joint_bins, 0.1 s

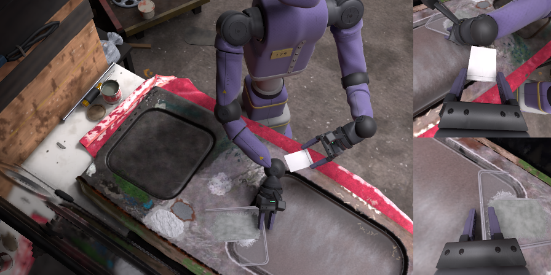R joints 46 18 -60 59 -12 -54 -119, 527 -164 50, 77 -30 -57, -15 -94 30, 22. L joints 31 15 -20 97 69 -86 128, 377 2 164, 7 -80 -60, -100 -9 0, 55. Torso joints 408. Camera 806 -422 1337, -42 10 -90, 22 98 1

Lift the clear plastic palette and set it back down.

128 127 128 127 128 128 128 82 128 128 128 128 128 128 128 173 128
